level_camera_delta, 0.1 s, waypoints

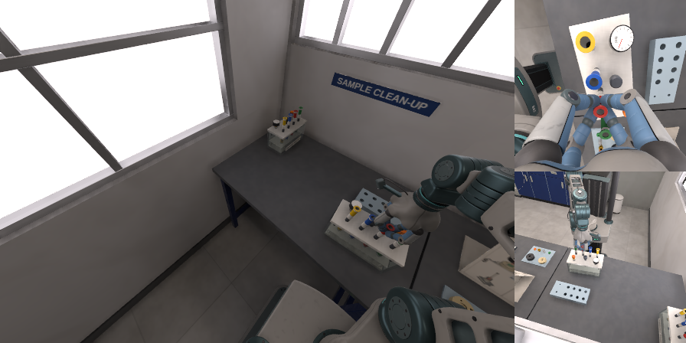R 407 518 214, 0 100 0, 100 0 -8, 9, tips 0 -13 156, 14 0 156, 0 15 157, -14 0 157. Base. Camera 733, 0 76 65, 100 0 0

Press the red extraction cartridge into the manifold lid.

R500501500500500500520t500488501i511500500m500511500r488500500 B500500500
